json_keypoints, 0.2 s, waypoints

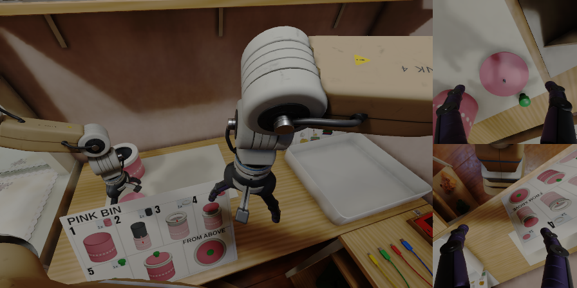R 282 32 304, 0 0 -100, 0 100 0, 126, tips 0 -74 146, 0 74 147. L 287 455 64, -2 9 -100, -100 -9 1, 126, tips 0 80 143, 0 -80 144. Base. Camera 94 30 681, 67 23 -70, 32 -95 0
{"right": {"points": [282.0, 31.9, 423.5, 281.8, -41.4, 303.7, 281.7, 104.7, 303.4], "thumb": [0.0, -74.4, 146.1], "index": [0.0, 73.6, 146.7]}, "left": {"points": [289.1, 443.5, 183.0, 214.4, 448.0, 64.1, 359.9, 461.0, 63.0], "thumb": [0.0, 79.9, 143.0], "index": [0.0, -79.9, 143.5]}, "base": [0.0, 0.0, 0.000]}

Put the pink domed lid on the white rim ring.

{"right": {"points": [282.4, 32.0, 423.5, 282.2, -41.4, 303.7, 282.2, 104.7, 303.3]}, "left": {"points": [291.2, 444.6, 165.3, 216.8, 449.1, 46.2, 362.3, 462.2, 45.4], "thumb": [0.0, 77.9, 144.4], "index": [0.0, -75.8, 145.8]}, "base": [-0.2, -0.1, 0.000]}
